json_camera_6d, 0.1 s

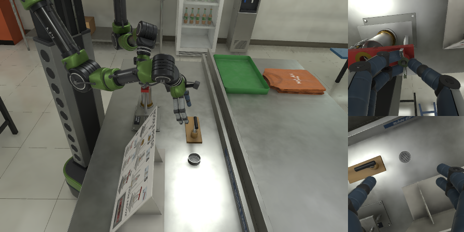R 48 -18 919, 29 79 54, -24 61 -76, 94, tips 0 -56 146, 12 55 147, -12 55 147. L -139 -148 1092, -5 75 66, -17 65 -75, 6, tips 0 11 145, 12 -14 146, -12 -10 146. Base. Camera 853, 5 -77 -63
{"right": {"position": [0.048, -0.018, 0.919], "rotation": [0.927, -0.095, -0.364, -0.236, 0.607, -0.759], "gripper": 0.094, "thumb": [0.000, -0.056, 0.146], "index": [0.012, 0.055, 0.147], "middle": [-0.012, 0.055, 0.147]}, "left": {"position": [-0.139, -0.148, 1.092], "rotation": [0.985, 0.145, -0.094, -0.166, 0.646, -0.746], "gripper": 0.006, "thumb": [0.000, 0.011, 0.145], "index": [0.012, -0.014, 0.146], "middle": [-0.012, -0.010, 0.146]}, "base": [0.000, 0.000, 0.000]}

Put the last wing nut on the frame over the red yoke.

{"right": {"position": [0.048, -0.018, 0.920], "rotation": [0.927, -0.095, -0.364, -0.236, 0.607, -0.759], "gripper": 0.094, "thumb": [0.000, -0.056, 0.146], "index": [0.012, 0.054, 0.147], "middle": [-0.012, 0.055, 0.147]}, "left": {"position": [-0.139, -0.147, 1.094], "rotation": [0.953, 0.230, -0.199, -0.301, 0.620, -0.725], "gripper": 0.000, "thumb": [0.000, 0.000, 0.140], "index": [0.012, -0.003, 0.141], "middle": [-0.012, -0.003, 0.143]}, "base": [0.000, 0.000, 0.000]}
